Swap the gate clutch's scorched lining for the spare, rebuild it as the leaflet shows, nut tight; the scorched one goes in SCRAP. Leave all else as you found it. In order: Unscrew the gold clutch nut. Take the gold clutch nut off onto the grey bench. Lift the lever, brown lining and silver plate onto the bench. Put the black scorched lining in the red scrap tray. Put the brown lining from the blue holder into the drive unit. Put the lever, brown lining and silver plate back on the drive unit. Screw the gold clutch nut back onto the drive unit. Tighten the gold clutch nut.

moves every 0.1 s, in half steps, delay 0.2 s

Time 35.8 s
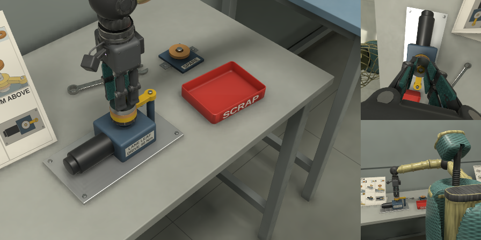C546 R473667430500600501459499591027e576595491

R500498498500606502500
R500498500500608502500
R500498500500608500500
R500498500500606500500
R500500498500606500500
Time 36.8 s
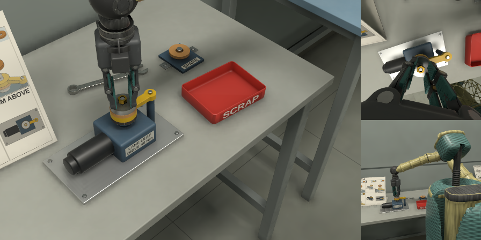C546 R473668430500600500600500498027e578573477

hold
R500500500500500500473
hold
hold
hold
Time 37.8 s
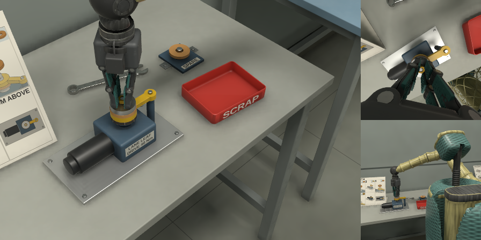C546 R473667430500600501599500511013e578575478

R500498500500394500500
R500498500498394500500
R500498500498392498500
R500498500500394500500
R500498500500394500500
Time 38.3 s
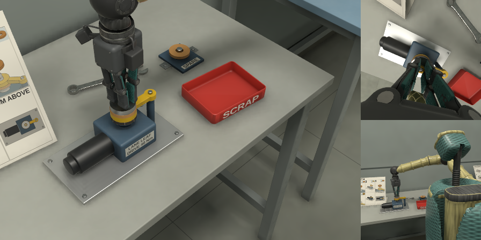C546 R473667430500600500543500590013e577587487

R500500500500394500500
R500500500500394500500
R500500500500394500500
R500500500500394500500
R500500500500394500500
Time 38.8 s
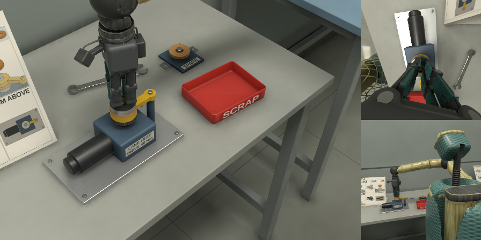C546 R473667430499600500447499585013e576597492

R500500500500394498500
R500500500500392498500
R500500500500394500500
R500500500500398500500
R500500500500398500500
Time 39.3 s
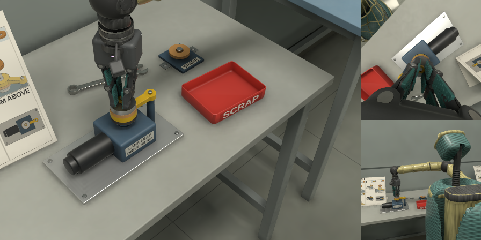C546 R473667430500600500400500501013e575605495

R500500500500398500500
R500500500500398500500
R500500500500398500500
R500500500500398500500
R500500498500398500500
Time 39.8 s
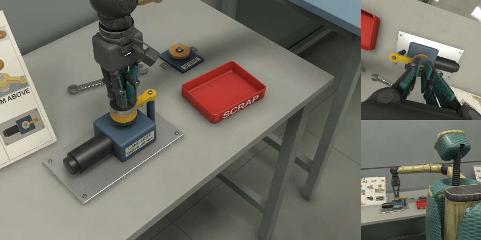C546 R473667430500600500434500425013e574610497

R500500498500400500500
R500498498500400500500
R500498498500410500500
R500500498500448500500
hold
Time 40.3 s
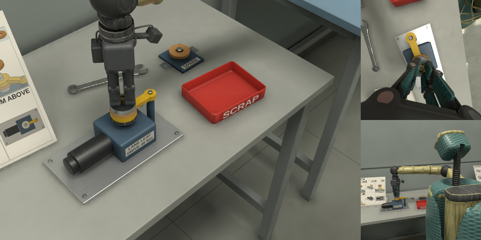C546 R473667430500600500530500404013e573616498

hold
R500500498500500500514
hold
hold
hold
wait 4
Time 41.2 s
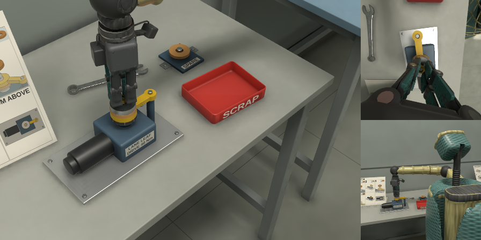C546 R473667430500600500536500407014e573616497

R500498502500502500500
R500498500500532500500
R500500500500572500500
R500500500500594500500
R500498500500600500500
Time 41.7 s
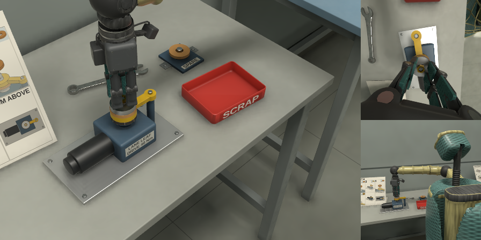C546 R473667429500600500520500402027e573615497

R500498500500602500500e502486498
R500500500500602500500
R500500500500602500500
R502498500500602500500
R502498500500600500500
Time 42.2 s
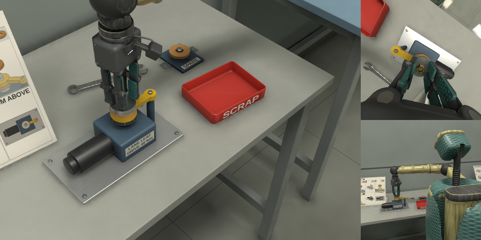C546 R473667430500600500432500427027e574610496

R500500500500600500500
R500500500500602500500
R500500500500602500500
R500498500500602500500
R500498500500604500500
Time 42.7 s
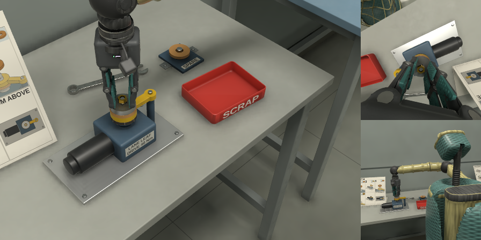C546 R473667430500600500401500514027e575603494

R500500498500606502500
R500500500500606502500
R500498500500606500500
R500498500500606500500
R500500498500606500500
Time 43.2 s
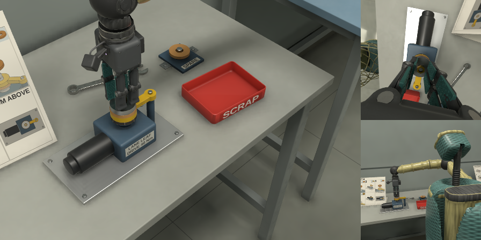C546 R473667430500600500448500586027e576596492

R500498500500606500500
R500498502500606500500
R500498500500606502500
R502500498500606502500
R502500498500606500500
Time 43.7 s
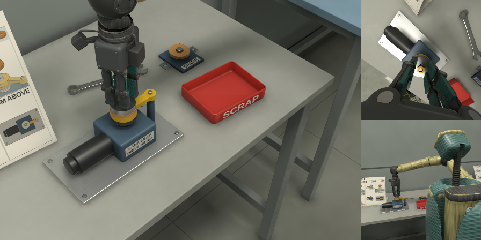C546 R473667430500600500553500585027e577584486

R500498500500606500500
R500498500500606500500
R500498500500596500500
R500500500500558500500
hold
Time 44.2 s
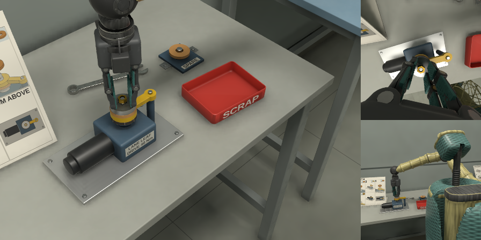C546 R473667430500600500600500501027e578573477

hold
R500498500500500500473
hold
hold
hold
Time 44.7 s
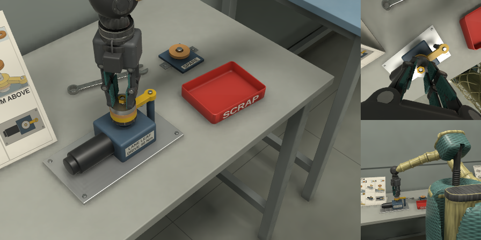C546 R473667430500600500599500484017e578572476

R500500500500490500500
R500500500500450500500
R500500500500412500500
R500500500498394500500
R500500500498392500500
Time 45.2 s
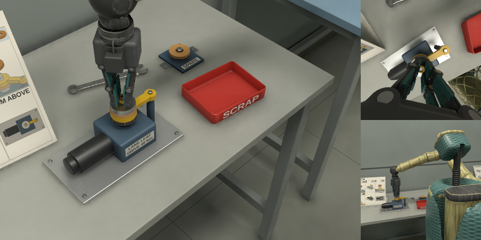C546 R473667430500600501600500500013e578574477

R500500500498392500500
R500500500500392500500
R500500500500392500500
R500500500498392500500
R500500500498392500500
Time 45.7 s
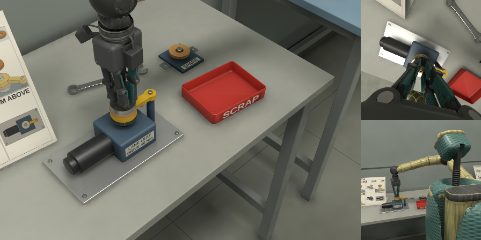C546 R473667430500600501553500585013e577586487

R500500500500394500500
R500500500500396500500
R500500500500396500500
R500500500500398500500
R500500500500398500500
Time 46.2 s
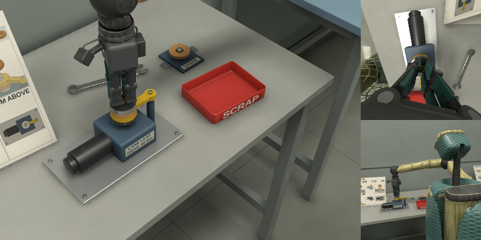C546 R473667430500600500448500585013e576598493

R500498500500396500500
R500498500500398500500
R500498500500398500500
R500496500500398500500
R500496500500398500500
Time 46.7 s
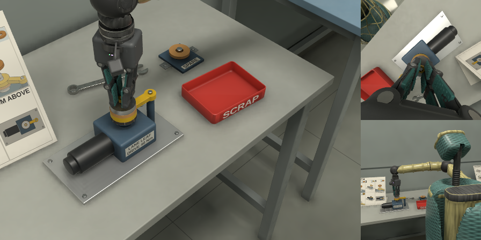C546 R473666430499600500400499506013e575606496

R500496498500398500500
R500496498500424500500
R500500498500466500500
R500500500
hold
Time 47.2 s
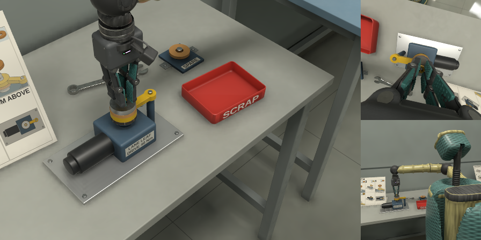C546 R473666430499600500426499433013e574610497

hold
R500496500
R500492500
R498478508500512500500
R493464520500532500500
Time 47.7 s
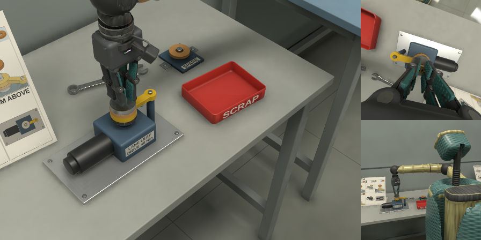C546 R473665430499600500428499430013e574610497

R483472545500552500500
R472496575500568500500
R465528586500580500500
R467558582500584500500
R474578567502584500500
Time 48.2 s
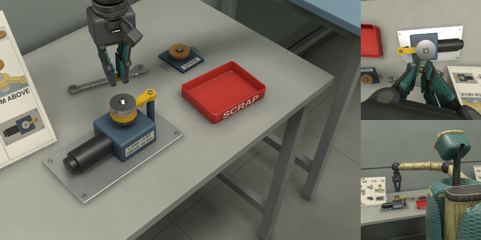C546 R467663444500600499403500476013e576607498

R479592555502584500500
R486600539502582500500
R491604526502582502500
R495594514502570502500
R498574506500550502500
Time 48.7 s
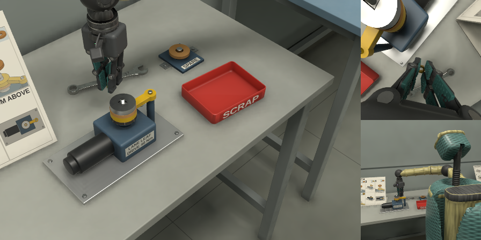C546 R462684458501600500411501545013e575614499

R500550500500528502500
R502530498500512500500
R500512498
hold
hold
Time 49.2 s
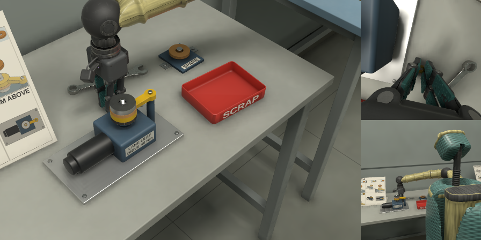C546 R462699459500600500431500572013e574622500

R500500500500500500500
hold
hold
hold
R500500500500500500515
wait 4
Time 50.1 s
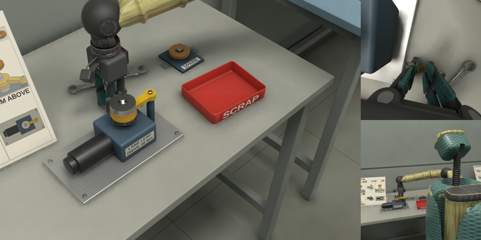C546 R462699459500600500431500572028e574622500

R500490498500498500500
R500478498
R500454496
R502430494
R505414486
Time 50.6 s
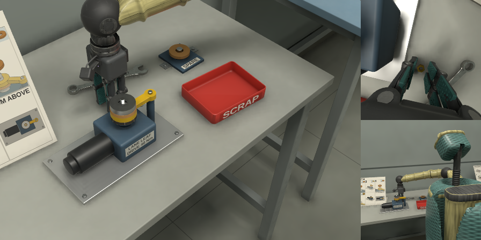C546 R462697459500600500430500572028e574620500

R509406478
R512406467
R516410457500500500540
R521420443500500500540
R526430433500500498540
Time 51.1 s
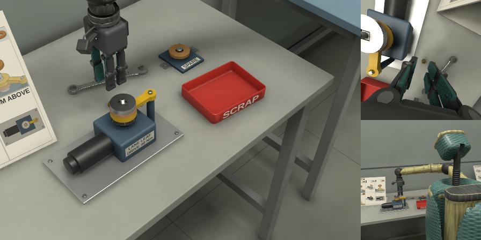C546 R464674454499600500430499572028e576608498

R528448423500500498531
R531468420
R526494435
R517516455
R507524476
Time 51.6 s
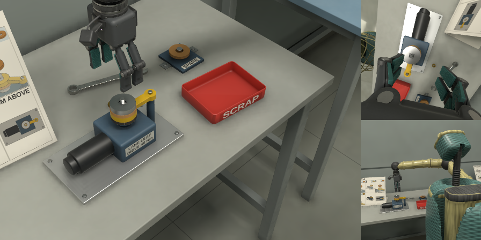C546 R472658434499600501430499572085e577596493

R502522492
R500512500
hold
hold
hold
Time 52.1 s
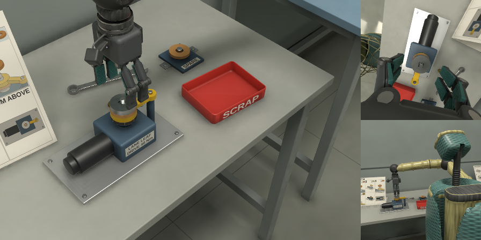C546 R473663430500600501430500572085e576598493

hold
R500520500500500500485
R500540500
R500552500498500500500
R500552500
R500540500
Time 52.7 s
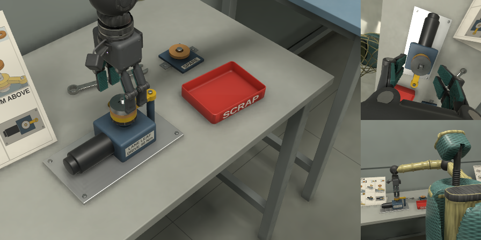C546 R473668430500600500430500572070e575601494

R500526498
R500512498
hold
hold
R500500500500500500460
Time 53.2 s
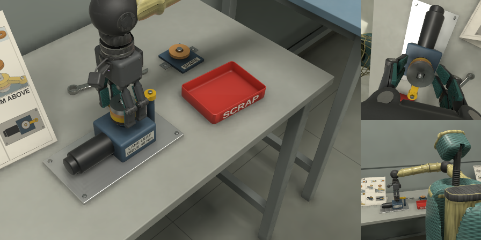C546 R473676430500600499430500572070e574604494

R500500500500500500460
R500500500500500500460
R500498500502500500460
R500500500502500500490
R500500500500500500490
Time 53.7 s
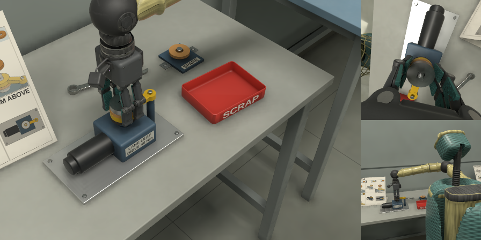C546 R473676430500600500430500572051e574604494

R500500500500500502490
hold
R500500500500500500500
hold
hold
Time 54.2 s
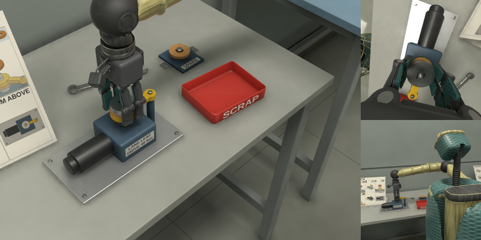C546 R473676430500600500430500572051e574604494

hold
hold
R500480500
R500460500
R500446500
R502444498
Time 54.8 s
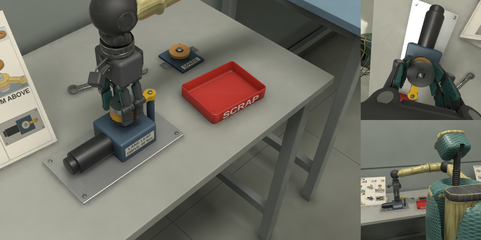C546 R473674430500600500430500572051e575602494

R508438496
R517438491
R539462482
R558492473
R568522470
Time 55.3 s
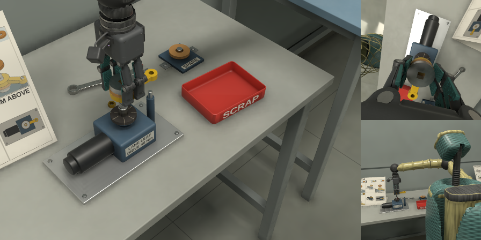C546 R476659428500600500430500572051e578595494

R572546466
R570564466
R564572469
R558580473e501532518
R549584477
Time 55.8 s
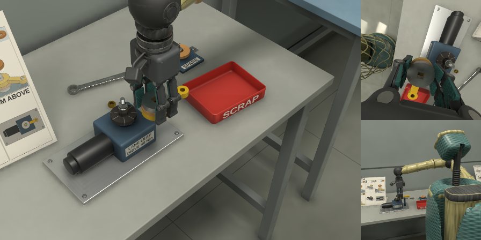C546 R494670419499600500430499572051e583596500

R539586482
R529584486
R517568491
R506550496
R502530500
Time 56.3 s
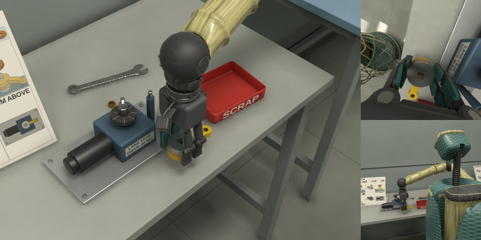C546 R505693414500600500430500572051e581605502

R502516498
R502506498
hold
R500500500
hold
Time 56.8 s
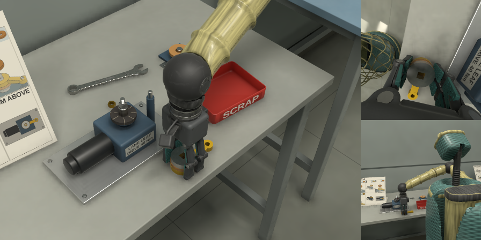C546 R505699414500600499430500572051e580608502

R500498500
hold
hold
hold
R500500500500500500519
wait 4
R500490500
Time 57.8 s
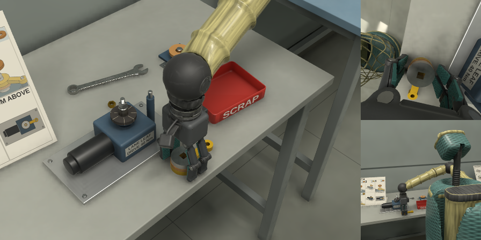C546 R505700414500600499430500572070e580608503

R500478500
R500468500
R500460500
R494444502
R488426505
